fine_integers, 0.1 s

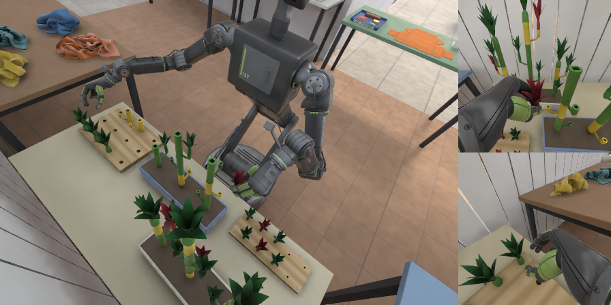R 534 -570 105, 61 32 -73, 48 -88 1, 37, tips 15 21 124, 24 73 126, 7 73 125, -10 40 66, -21 39 59. L 485 231 280, 31 -50 -81, -93 -34 -15, 5, tips 14 -38 125, 23 -58 125, 7 -57 125, -10 -43 56, -22 -41 51. Base. Camera 801 367 872, -53 -31 -79, -64 76 13
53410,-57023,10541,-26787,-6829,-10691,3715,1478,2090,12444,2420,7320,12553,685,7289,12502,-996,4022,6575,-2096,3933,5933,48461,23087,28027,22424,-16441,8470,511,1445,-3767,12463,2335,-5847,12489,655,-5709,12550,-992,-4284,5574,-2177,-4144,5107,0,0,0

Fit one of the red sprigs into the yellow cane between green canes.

54957,-58228,6023,-26524,-7104,-10693,3717,1467,2100,12444,2418,7408,12555,691,7353,12503,-1002,4015,6550,-2074,3942,5923,48477,23106,28010,22433,-16416,8491,0,1445,-4884,12114,2254,-5405,12338,606,-5069,12258,-1012,-4226,5608,-2141,-4144,5115,5,-10,-3
